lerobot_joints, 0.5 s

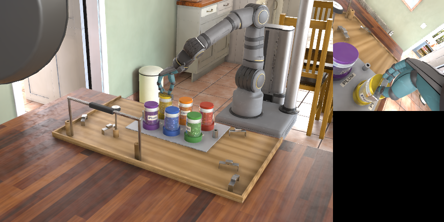R joints 15 -7 -12 121 -43 55 86, 342 -248 129, 3 -1 -100, -1 -100 1, 18, tips 13 24 104, 20 55 105, 6 55 105. Torso joints 533. Base. Camera 1581 474 705, -78 -46 -42, -51 86 2
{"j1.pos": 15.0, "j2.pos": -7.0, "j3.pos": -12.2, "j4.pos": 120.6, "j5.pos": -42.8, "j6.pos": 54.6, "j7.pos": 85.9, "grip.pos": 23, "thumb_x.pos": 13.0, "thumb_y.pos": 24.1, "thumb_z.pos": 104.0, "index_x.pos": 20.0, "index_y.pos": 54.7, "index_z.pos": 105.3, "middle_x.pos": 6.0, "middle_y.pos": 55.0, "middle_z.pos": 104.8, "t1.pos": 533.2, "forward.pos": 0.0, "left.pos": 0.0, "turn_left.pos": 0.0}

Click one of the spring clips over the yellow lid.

{"j1.pos": 15.2, "j2.pos": -5.9, "j3.pos": -12.2, "j4.pos": 121.8, "j5.pos": -43.7, "j6.pos": 52.7, "j7.pos": 87.7, "grip.pos": 4, "thumb_x.pos": 14.3, "thumb_y.pos": 39.1, "thumb_z.pos": 99.2, "index_x.pos": 19.0, "index_y.pos": 47.5, "index_z.pos": 103.2, "middle_x.pos": 5.0, "middle_y.pos": 48.0, "middle_z.pos": 102.1, "t1.pos": 532.6, "forward.pos": 0.0, "left.pos": 0.1, "turn_left.pos": 0.0}
